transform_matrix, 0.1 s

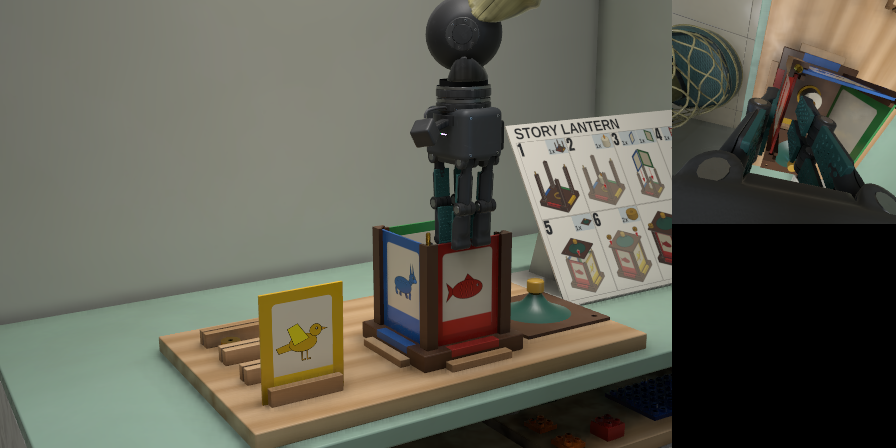R 607 7 185, 0 0 -100, 92 -39 0, 22. Camera 73 886 430, 62 -75 -22, -77 -63 -3
matrix: 0.386 0.922 0.002 0.607 0.922 -0.386 0.000 0.007 0.001 0.002 -1.000 0.185; gripper: 0.022

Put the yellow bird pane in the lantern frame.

matrix: 0.386 0.923 0.001 0.622 0.923 -0.386 -0.001 0.040 0.000 0.002 -1.000 0.225
